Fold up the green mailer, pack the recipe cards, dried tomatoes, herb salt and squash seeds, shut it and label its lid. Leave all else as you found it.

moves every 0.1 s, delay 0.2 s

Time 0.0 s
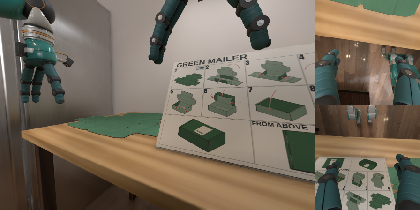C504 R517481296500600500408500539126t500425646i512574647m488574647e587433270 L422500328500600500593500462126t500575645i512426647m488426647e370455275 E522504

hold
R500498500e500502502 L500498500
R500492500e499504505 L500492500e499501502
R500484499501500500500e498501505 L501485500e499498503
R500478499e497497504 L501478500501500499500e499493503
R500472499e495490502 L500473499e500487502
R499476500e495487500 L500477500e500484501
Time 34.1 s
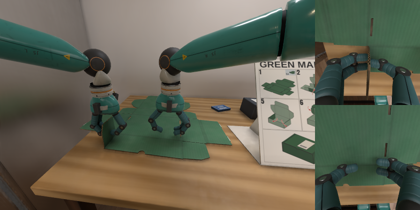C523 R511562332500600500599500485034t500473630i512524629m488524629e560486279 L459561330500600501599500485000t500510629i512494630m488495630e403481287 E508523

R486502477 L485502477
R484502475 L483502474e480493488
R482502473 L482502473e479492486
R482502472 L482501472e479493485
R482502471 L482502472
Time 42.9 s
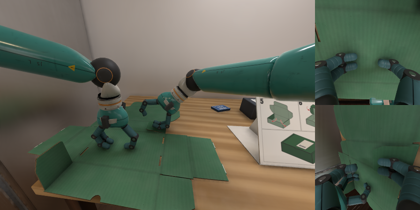C522 R492559349430571510570570490041t500470629i512528630m488528630e556500275 L468566322499600501599501486042t500530629i512471630m488471630e406484289 E508523

R514469496497500482500
R516468491497500481500
R523473482497500481500
R531481474496500480500
R538492468496500481500
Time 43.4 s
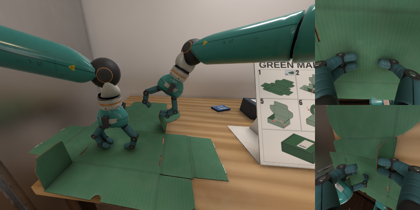C522 R500546345453588507587547488041t500470629i512529630m488529630e565489278 L468566321499600501599501486043t500531629i512471630m488471630e406484289 E508523

R539502466497499484500e536491492
R540510466497499487500 Lm500491506
R540514468497500489500 Lt500505504
R540522472498500493500
R538529477 Li500496504
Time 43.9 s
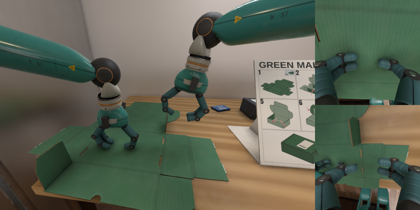C522 R521545327482598503597518486041t500470629i512529630m488529630e584480275 L468566321499600501599501486043t500531629i512471630m488471630e406484289 E508523

R538534479
R534533482
R523532488
R511530495
R503521500
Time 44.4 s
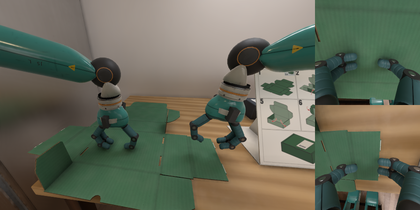C522 R541560314486599503598514486041t500470629i512529630m488529630e602485265 L468566322499600501599501486043t500530630i512470631m488471631e406484289 E508523

R500512501
R499505502
R500503502 Lt500505503m500491505
R500503502
hold
Rm500501501 Li500497503
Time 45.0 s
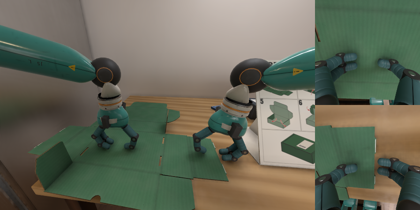C522 R543568313486599502598514486041t500470629i512529630m488528630e603489263 L468566322499600501599501486043t500530630i512470631m488471631e406484289 E508523

Ri500501501
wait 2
R495503501
R490504501
R488504502m500501501
R489504502499500500500
R492503502 Lt500506503m500492505
R494502501500500502500i500498501 Lt500506503
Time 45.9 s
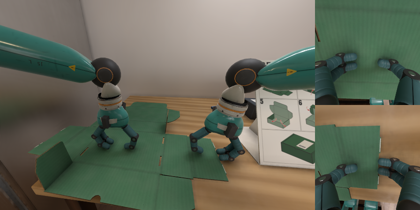C522 R540568313487599502598513486043t500470629i512530630m488530630e601490265 L468566322499600501599501486043t500530630i512470631m488471631e406484289 E508523

R495498501500500505500i500496501m500497501 Lt500506502
R496495501501499509500m500496501
R497491501502499514500i500494500m500495500 Li500498503
R498488501502500518500i500493499m500494499 Lm500492505
R497487502502500519500i500492498m500493498
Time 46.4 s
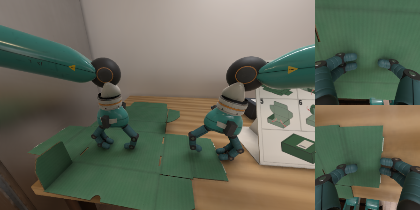C522 R539566313482598503597518486046t500470629i512534632m488533632e603490263 L468566321499600501599501486043t500531629i512470631m488471630e406484289 E508523

R496487502503500520500i500491497m500492498
R495486502503500519500 Lt500504503
R493485502502499517500i500491497m500491497
R489484503502499514500i500491497m500492498
R486485503502500510500i500492498
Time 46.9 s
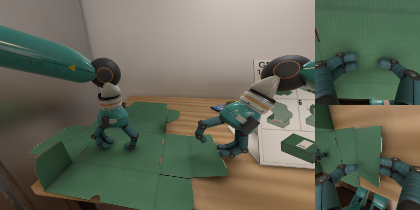C522 R539559313452587507586549487044t500470629i512531631m488531631e613493253 L468566322499600501599501486044t500531629i512470631m488471630e406484289 E508523

R483486503501500504500 Lt500504503
R480488504499499498500
R475490504497499489500i500499501m500499502 Lt500503503i500499503
R471493504496500481500i500501502m500501502
R468499505496500474500i500503503m500503503
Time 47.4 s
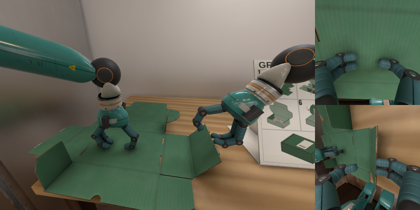C522 R534550314443581509581558489036t500470629i512524628m488524628e614492253 L468566322499600501599501486044t500531629i512470631m488470630e406484289 E508523

R467505505495500468500i500504503m500504503
R468511505495500466500i500505503m500505503
R471516504495500466500i500506503m500506503 Lm500493505
R477520503495500469500i500506503m500507503
R482520502496500474500i500507503m500507503 Lt500502502i500500502
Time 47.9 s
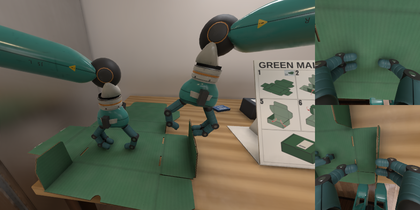C522 R519549316489599502598511486037t500470629i512524629m488524629e587480274 L468566322499600501599501486044t500531630i512470631m488470630e406484289 E508523

R490516501498501483500i500507504m500508504
R497508500i500507504m500508504
R503492499501500505500i500507504m500508504
R506479495502500513500i500507503m500507504
R506478479502500516500
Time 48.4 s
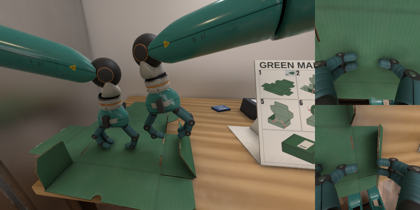C522 R512554317527596496595473487040t500470629i512527630m488528630e557479280 L468566322500600501599500486044t500531630i512470630m488471630e407484289 E508523

R505485462502500516500i500498499m500497499 Lt500501503
R505493452501500515500i500496498m500495497e554498486
R506499451501500514500
R506510457500501512500 Lt500501502
R506522466500501510500 Li500501502
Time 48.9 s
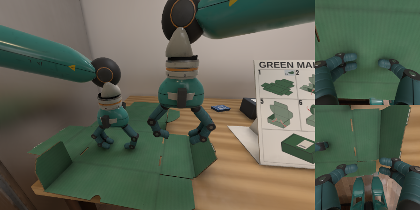C522 R514545302501600501599499486044t500470629i512532632m488532632e582475276 L468566322500600501599501486044t500531630i512470631m488470630e406484289 E508523

R505535483500500506500 Lm500494505
R504543500
R502540506
R501532504
R500520502 Li500502502
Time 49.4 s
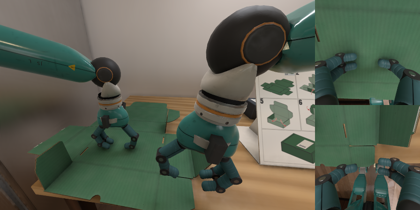C522 R516558287486599503598514486042t500470629i512530631m488529631e595485269 L468566322500600501599501486044t500530630i512470631m488470630e406484289 E508523

R500511502
R500506502
Lt500500501m500494505
hold
R499504502i500500501 Li500502502
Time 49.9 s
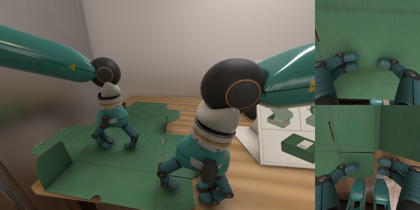C522 R517568288487599503598514486041t500470629i512529630m488529630e594491269 L468566322500600501599501486043t500531630i512470631m488470630e406484289 E508523

Rm500501501 Lm500495505
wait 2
R494504503m500501502 Li500503502
R488504504 Lt500499501
R487504504i500501502
R491504503
R493503502m500500502
